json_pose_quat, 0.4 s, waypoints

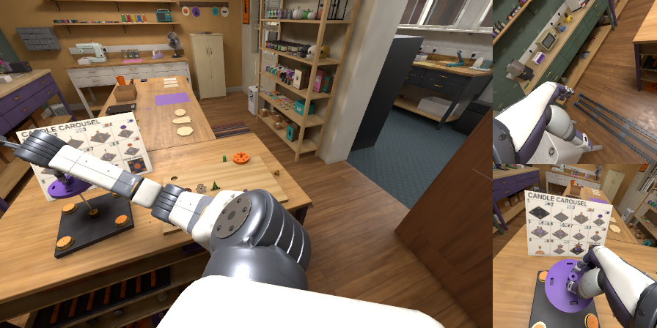R 705 -456 216, 41 11 -91, 27 -96 1, 5, tips 15 33 124, 16 61 125, 6 45 63, -10 42 56, -22 42 51. L 555 313 301, 0 0 -100, -100 0 0, 96, tips 15 12 123, 21 -106 124, 4 -106 125, -13 -107 122, -28 -104 102. Base. Head -81 37. Camera 64 -86 630, 13 -78 -61, -99 -16 0
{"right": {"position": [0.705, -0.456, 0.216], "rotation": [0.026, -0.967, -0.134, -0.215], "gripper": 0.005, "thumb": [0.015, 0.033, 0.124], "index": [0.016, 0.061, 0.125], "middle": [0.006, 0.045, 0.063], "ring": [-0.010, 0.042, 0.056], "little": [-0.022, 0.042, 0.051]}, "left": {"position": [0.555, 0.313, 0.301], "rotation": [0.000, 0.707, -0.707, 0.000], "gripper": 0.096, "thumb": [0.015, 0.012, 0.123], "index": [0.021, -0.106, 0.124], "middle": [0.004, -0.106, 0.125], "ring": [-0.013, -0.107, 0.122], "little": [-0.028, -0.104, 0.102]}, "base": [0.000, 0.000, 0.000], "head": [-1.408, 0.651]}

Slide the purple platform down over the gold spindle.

{"right": {"position": [0.704, -0.456, 0.210], "rotation": [0.026, -0.968, -0.134, -0.209], "gripper": 0.000, "thumb": [0.016, 0.045, 0.120], "index": [0.018, 0.050, 0.121], "little": [-0.021, 0.041, 0.051]}, "head": [-1.389, 0.653]}
